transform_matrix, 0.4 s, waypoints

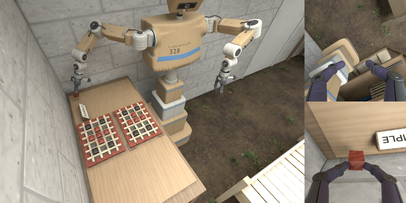R -138 -753 915, -8 -41 -91, 99 -17 -1, 28, tips 0 -21 145, 0 24 146. L 367 144 977, 0 0 -100, 88 -47 0, 45, tips 0 31 146, 0 -31 146. Base. Camera 874 -635 1718, -61 32 -73, 45 89 1
right matrix: 0.154 0.985 -0.078 -0.138 0.897 -0.172 -0.406 -0.753 -0.414 -0.007 -0.910 0.915; gripper: 0.028; thumb: 0.000 -0.021 0.145; index: 0.000 0.024 0.146
left matrix: 0.474 0.880 -0.003 0.367 0.880 -0.474 0.004 0.144 0.002 -0.004 -1.000 0.977; gripper: 0.045; thumb: 0.000 0.031 0.146; index: 0.000 -0.031 0.146
base: 0.000 0.000 0.000

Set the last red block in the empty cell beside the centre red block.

right matrix: -0.261 0.959 0.112 -0.024 0.877 0.284 -0.388 -0.668 -0.404 -0.003 -0.915 0.917; gripper: 0.014; thumb: 0.000 -0.003 0.139; index: 0.000 -0.004 0.135
left matrix: 0.474 0.880 -0.003 0.367 0.880 -0.474 0.003 0.143 0.001 -0.003 -1.000 0.977
